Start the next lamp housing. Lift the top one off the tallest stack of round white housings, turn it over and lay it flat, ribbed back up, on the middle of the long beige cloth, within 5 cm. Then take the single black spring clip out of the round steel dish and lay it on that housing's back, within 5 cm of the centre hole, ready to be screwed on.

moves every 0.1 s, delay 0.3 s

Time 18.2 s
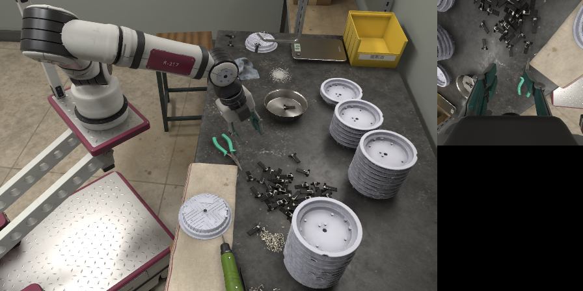C546 R521682435529595511418531453053e420593407

R527513542496490505500
R526512543496491505500
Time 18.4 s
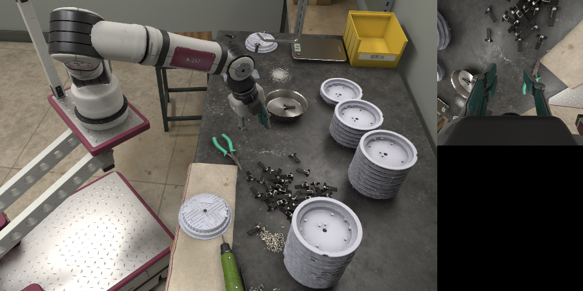C546 R525685442525596512420527447053e432595409

R526511543497492505500
R526510544497492505500
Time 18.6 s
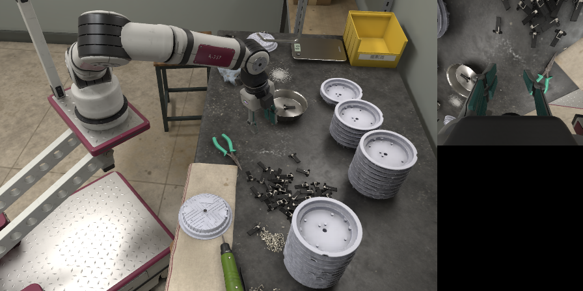C546 R533689453518598511424521438053e444598412

R526508542496493504500
R525506544496494504500
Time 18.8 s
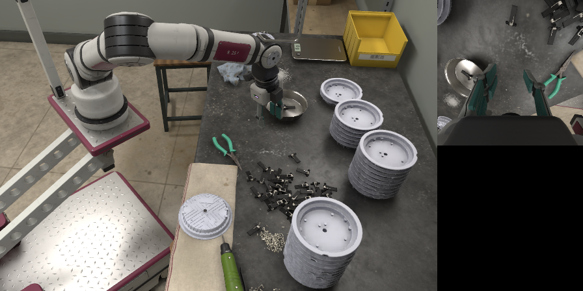C546 R539692462513599509428516433053e455601417

R525504544496494504500
R522502539496495504500
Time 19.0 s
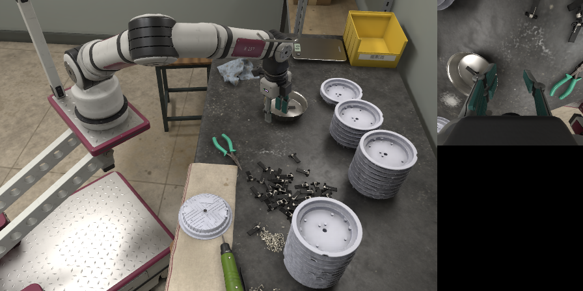C546 R545694472509599507431511428053e465605423

R518499534497496503500
R513498524498498502500
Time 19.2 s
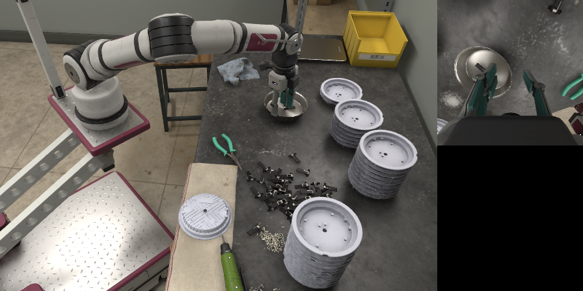C546 R550696481505600505434507425053e474608431

R508498515498499501500
R503498507
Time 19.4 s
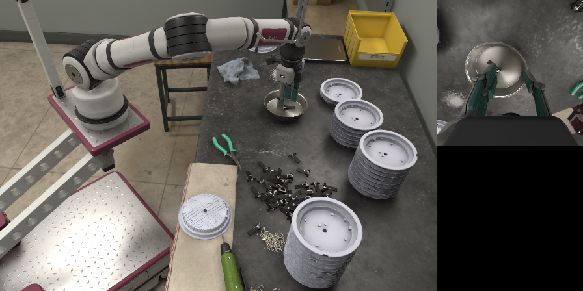C546 R555697489501600502437502422053e482612440

hold
hold
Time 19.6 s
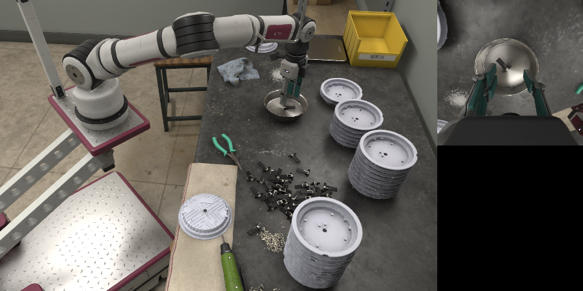C546 R558697494499600501438500422053e486615446

hold
hold
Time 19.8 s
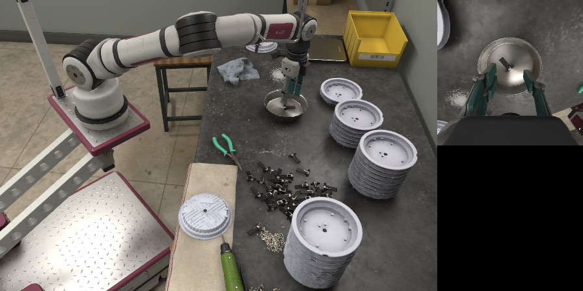C546 R558697495499600500438499421053e487616448

hold
R500497499
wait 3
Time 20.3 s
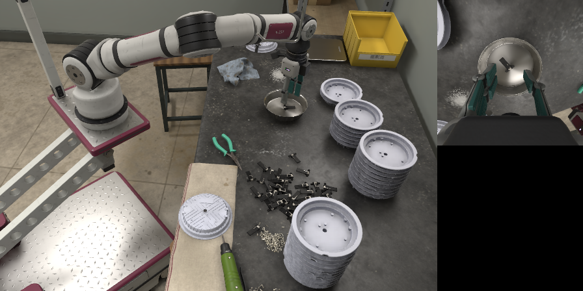C546 R558697495500600500438500421053e487615448

R500498500500497500475
R501499500500494500500
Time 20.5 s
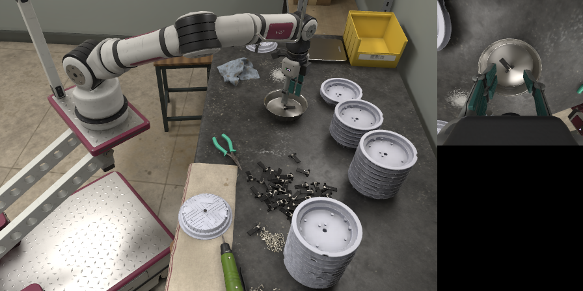C546 R559696495500600500438500421053e487615448

R502500500500489500500
R503500501500485500500
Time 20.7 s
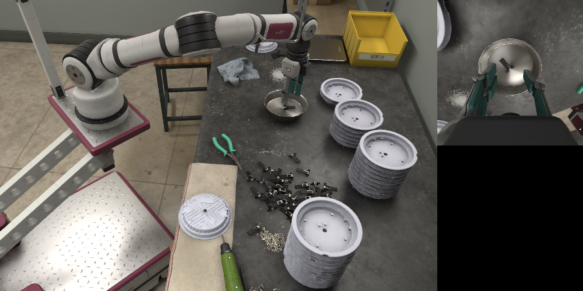C546 R559696495500600500438500421053e487615448

R504500501500483500500
R504500501500481500500
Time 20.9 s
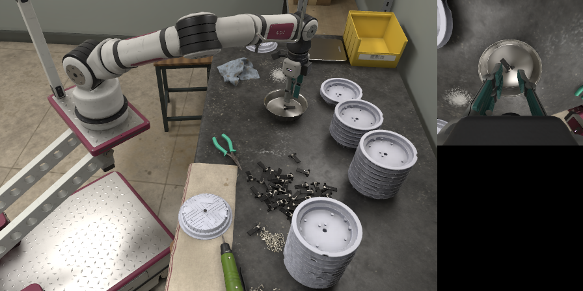C546 R559697495500600500443500418028e488616448

R504500501500481500500
R505500501500481500500
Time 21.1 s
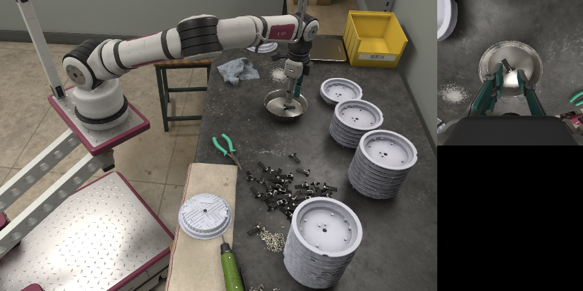C546 R560697495500600500451500413028e488617448

R505500501500482500500
R504501501500482500500
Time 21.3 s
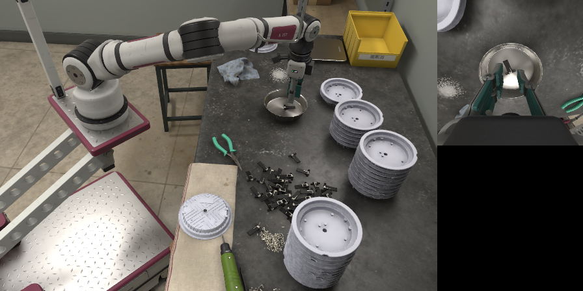C546 R561697495499600500467500405028e489619448

R503505501500485499500
R503509501500488499500
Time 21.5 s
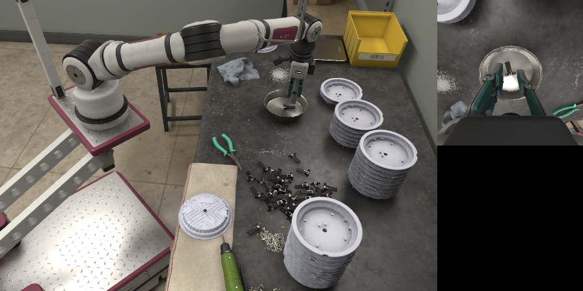C546 R563698495499600500481500402028e490621449

R501513501500493500500
R500517501500496500500
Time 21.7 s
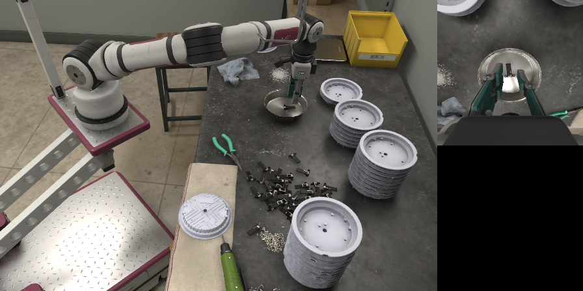C546 R563698496499600500491500400028e491623449

R499516500
R499512499
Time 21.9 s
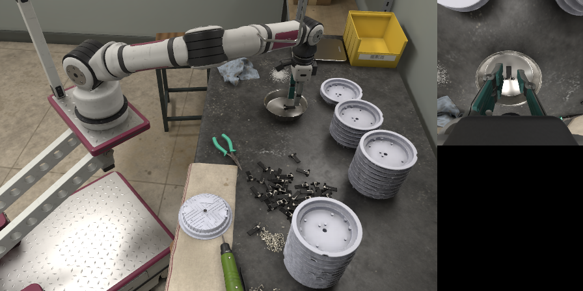C546 R565701496500600500502500400028e492624449

R499507499
R499503500
